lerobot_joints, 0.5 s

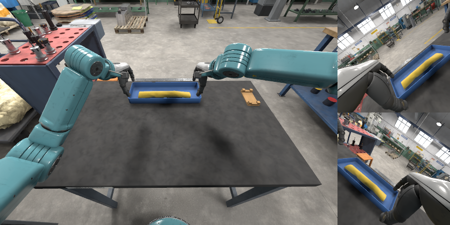R joints 105 36 -100 98 -128 54 -106, 624 -109 959, 13 16 -98, 98 10 15, 47, tips 15 4 124, 15 89 125, 6 44 74. L joints 55 22 -26 103 27 -87 32, 618 166 960, 14 -16 -98, -99 5 -15, 47, tips 15 -4 125, 15 -89 125, 7 -43 74. Torso joints 254. Base. Head 1 49. Camera 168 1 1306, 66 1 -75, 1 -100 0
{"right_j1.pos": 104.5, "right_j2.pos": 36.1, "right_j3.pos": -100.1, "right_j4.pos": 98.2, "right_j5.pos": -127.6, "right_j6.pos": 54.1, "right_j7.pos": -105.9, "right_grip.pos": 49, "right_thumb_x.pos": 15.2, "right_thumb_y.pos": 4.2, "right_thumb_z.pos": 124.0, "right_index_x.pos": 14.9, "right_index_y.pos": 88.8, "right_index_z.pos": 125.2, "right_middle_x.pos": 6.3, "right_middle_y.pos": 43.6, "right_middle_z.pos": 74.2, "left_j1.pos": 54.6, "left_j2.pos": 22.3, "left_j3.pos": -26.4, "left_j4.pos": 102.6, "left_j5.pos": 27.2, "left_j6.pos": -86.8, "left_j7.pos": 31.8, "left_grip.pos": 49, "left_thumb_x.pos": 15.1, "left_thumb_y.pos": -4.0, "left_thumb_z.pos": 124.5, "left_index_x.pos": 15.1, "left_index_y.pos": -89.2, "left_index_z.pos": 125.4, "left_middle_x.pos": 6.5, "left_middle_y.pos": -43.3, "left_middle_z.pos": 74.5, "t1.pos": 254.4, "forward.pos": 0.0, "left.pos": 0.0, "turn_left.pos": 0.0, "pan.pos": 0.7, "tilt.pos": 48.7}

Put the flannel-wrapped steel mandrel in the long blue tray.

{"done": true}
